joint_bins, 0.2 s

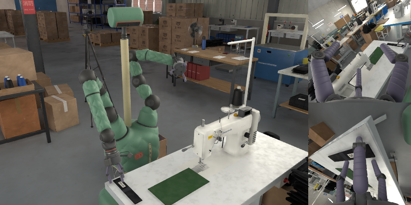R joints 26 -15 45 111 -36 10 94, 424 -342 19, 41 0 -91, -91 0 -41, 76. L joints 35 -51 9 131 72 72 80, 304 199 490, 78 -62 -7, -62 -79 -2, 102. Torso joints 67. Camera 1444 -875 913, -74 56 -37, 60 80 0

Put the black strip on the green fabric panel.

127 126 130 127 126 129 130 93 128 128 128 128 128 128 128 255 128
